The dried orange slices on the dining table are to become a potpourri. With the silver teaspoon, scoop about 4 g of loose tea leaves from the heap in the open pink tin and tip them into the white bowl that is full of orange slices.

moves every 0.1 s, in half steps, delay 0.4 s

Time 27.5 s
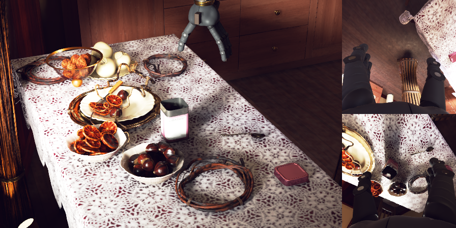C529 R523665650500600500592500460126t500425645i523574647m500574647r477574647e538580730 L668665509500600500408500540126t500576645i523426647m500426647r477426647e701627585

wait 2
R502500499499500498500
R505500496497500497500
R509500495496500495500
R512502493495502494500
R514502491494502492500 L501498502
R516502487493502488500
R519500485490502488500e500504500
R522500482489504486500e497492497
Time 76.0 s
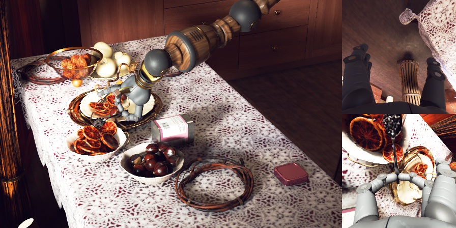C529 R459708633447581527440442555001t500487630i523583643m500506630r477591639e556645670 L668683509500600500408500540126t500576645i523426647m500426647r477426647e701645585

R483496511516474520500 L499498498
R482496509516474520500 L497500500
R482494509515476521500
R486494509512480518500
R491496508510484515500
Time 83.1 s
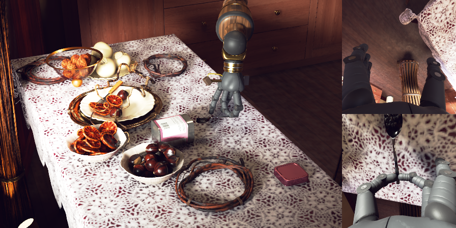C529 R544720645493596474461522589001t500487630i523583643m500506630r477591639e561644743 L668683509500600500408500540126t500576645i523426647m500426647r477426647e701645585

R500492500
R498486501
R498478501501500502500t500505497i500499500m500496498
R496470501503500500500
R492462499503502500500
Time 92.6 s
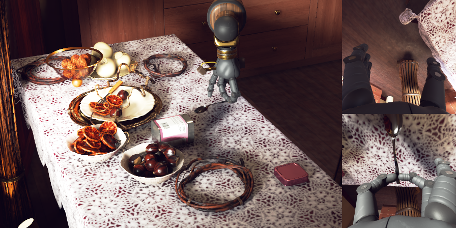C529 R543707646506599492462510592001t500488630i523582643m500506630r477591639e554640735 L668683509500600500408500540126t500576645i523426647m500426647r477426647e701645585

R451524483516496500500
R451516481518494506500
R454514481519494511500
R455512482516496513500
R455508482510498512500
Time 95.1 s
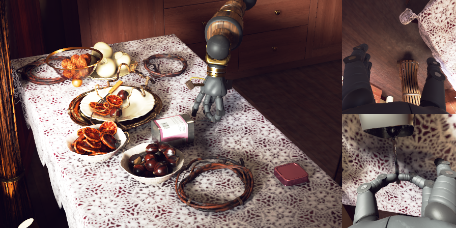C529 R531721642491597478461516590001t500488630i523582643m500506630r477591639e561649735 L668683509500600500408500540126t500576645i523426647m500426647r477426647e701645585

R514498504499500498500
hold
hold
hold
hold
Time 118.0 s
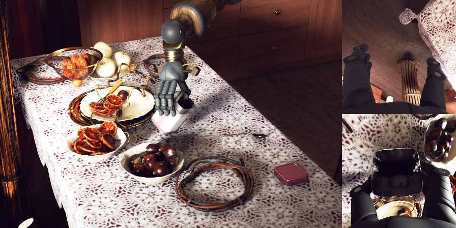C529 R501706633502592462439471426067t500454645i523538647m500539646r477539647e550641724 L668683509500600500408500540126t500576645i523426647m500426647r477426647e701645585

R498492507489520473500
R498494507489522473500
R498494507489522473500
R498496507490520475500
R499502506490518478500
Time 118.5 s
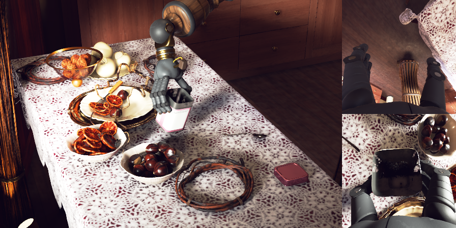C529 R500704634516585450420482443067t500454645i523538647m500539647r477539647e548638725 L668683509500600500408500540126t500576645i523426647m500426647r477426647e701645585

R501514504492514483500
R501526504496508488500
R501534502
R501534502
R501526502500500500500
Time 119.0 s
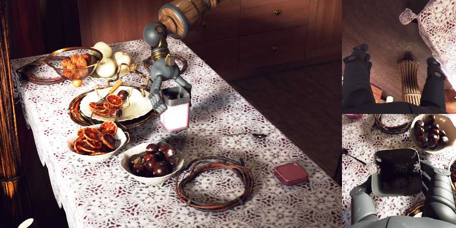C529 R500704635524574438408497461067t500454645i523538647m500539647r477539647e548638726 L668683509500600500408500540126t500576645i523426647m500426647r477426647e701645585

R500514500
L501498502
hold
R501496502 L503500500
R502498499 L504500499
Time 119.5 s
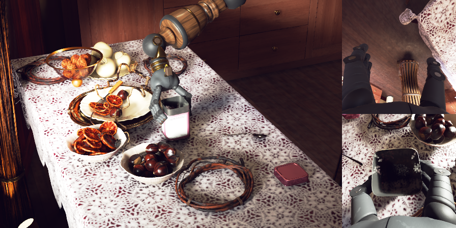C529 R500713636526572436407501463067t500454645i523538647m500539647r477539647e551645721 L667683509500600500409500540126t500576645i523426647m500426647r477426647e701645585

R500498497
hold
hold
hold
L498500501
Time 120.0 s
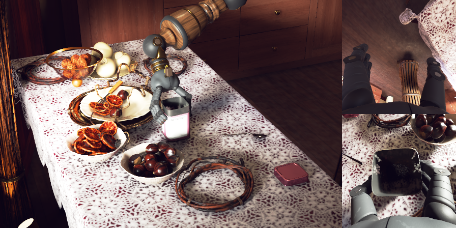C529 R500713636526572436407501463067t500454645i523538647m500539647r477539647e551645721 L668683509500600500408500540126t500576645i523426647m500426647r477426647e701645585

R501498504
R500500503
R501502502
R501502502
R500504500
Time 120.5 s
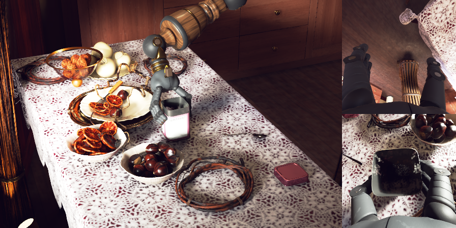C529 R500713636526572436407501463067t500454645i523538647m500539647r477539647e551645721 L668683509500600500408500540126t500576645i523426647m500426647r477426647e701645585

R500506500
R498498501
hold
R500500500
hold
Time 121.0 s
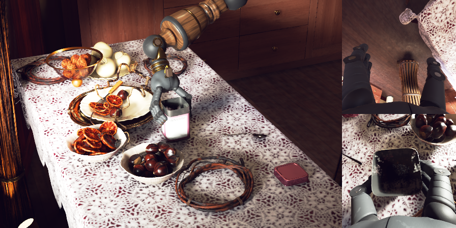C529 R500713636526572436407500463067t500454645i523538647m500539646r477539647e551645721 L668683509500600500408500540126t500576645i523426647m500426647r477426647e701645585

hold
hold
hold
hold
Rt500527496i500486498m500485498r500486498
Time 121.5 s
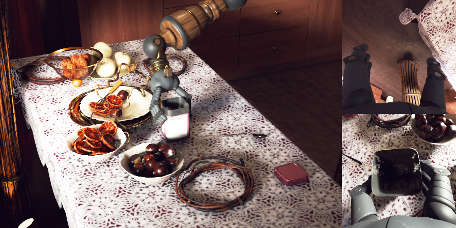C529 R500713636526572436407500463067t500454645i523538647m500539646r477539647e551645721 L668683509500600500408500540126t500576645i523426647m500426647r477426647e701645585

Rt500512499i500494499m500493499r500494499
Rt500499500i500501500m500501500r500501500 L501498502
Rt500498500i500502500m500502500r500502500
Rt500497500i500503500m500503500r500503500
Rt500497500i500504500m500504500r500503500
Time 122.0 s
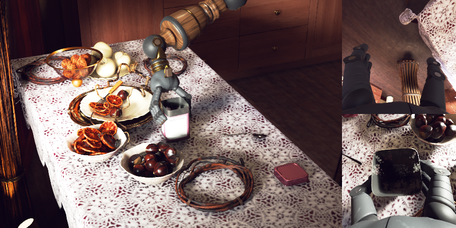C529 R500713636526572436407500463067t500454645i523538647m500539646r477539647e551645721 L668683509500600500408500540126t500576645i523426647m500426647r477426647e701645585

Rt500491500i500512500m500511500r500511500
Rt500490500i500513500m500512500r500512500
Rt500494500m500509500
Rt500499500
R500500500 L500500500
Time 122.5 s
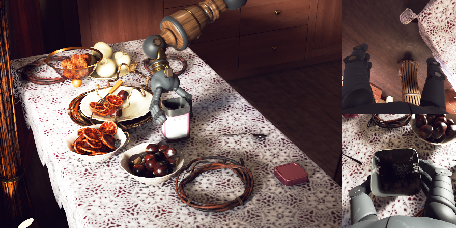C529 R500713636526572436407501463076t500450644i523543647m500544647r477543647e551645721 L668683509500600500408500540126t500576645i523426647m500426647r477426647e702645586

hold
hold
hold
R498488507t500496500i500504500m500505500r500505500
R494478512t500489501i500512500m500513500r500513500
R492462522t500482501i500516501m500516501r500516501
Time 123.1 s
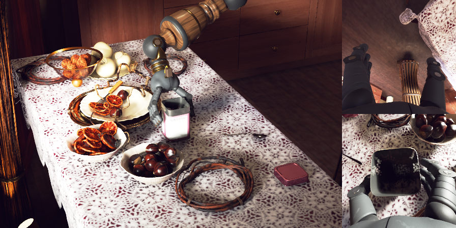C529 R500713636526572436407501463092t500444645i523554647m500554647r477554647e551645721 L668683509500600500408500540126t500576645i523426647m500426647r477426647e701645585

R488448530t500485500
R486436537i500508500m500508500r500508500
R486432540t500496499i500504499m500504499r500504499 L500498500
R487434538
R488442533
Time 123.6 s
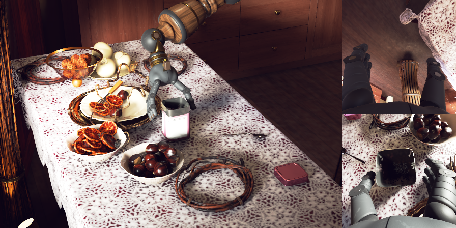C529 R498707639526573436407500463120t500431646i523568647m500569647r477569647e550641725 L668683509500600500408500540126t500576645i523426647m500426647r477426647e701645585

R489458524
R494472515
R498486507
hold
hold
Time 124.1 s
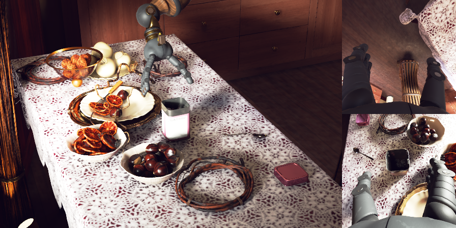C529 R495691649525573436407500463126t500425645i523574646m500574647r477574646e543617735 L668683509500600500408500540126t500576645i523426647m500426647r477426647e701645585

hold
hold
R501500502 L501500502
R502500496 L502500499
L502500499
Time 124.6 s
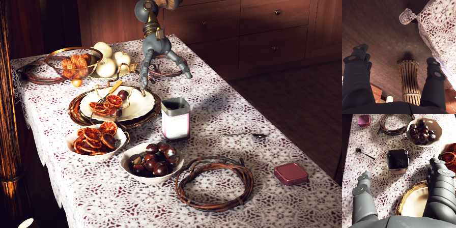C529 R494688651526572436407501463126t500424645i523574646m500574646r477574646e541609735 L668683509500600500409500540126t500576645i523426647m500426647r477426647e701645585

hold
hold
hold
hold
hold
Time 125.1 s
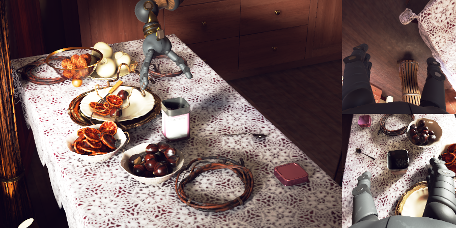C529 R494688650526572436407501463126t500424645i523574646m500574646r477574646e541610735 L668683509500600500408500540126t500576645i523426647m500426647r477426647e701645585

hold
hold
hold
hold
hold
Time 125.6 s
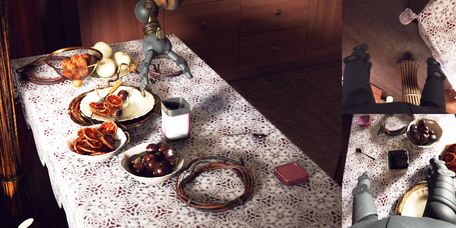C529 R494688650526572436407501463126t500424645i523574646m500574646r477574646e541610735 L668683509500600500408500540126t500576645i523426647m500426647r477426647e701645585

hold
hold
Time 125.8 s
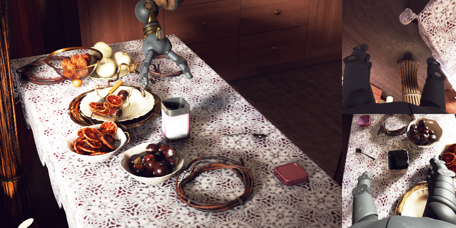C529 R494688650526572436407501463126t500424645i523574646m500574646r477574646e541610735 L668683509500600500408500540126t500576645i523426647m500426647r477426647e701645585

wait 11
R501498504 L500498503
hold
hold
R498500501
done
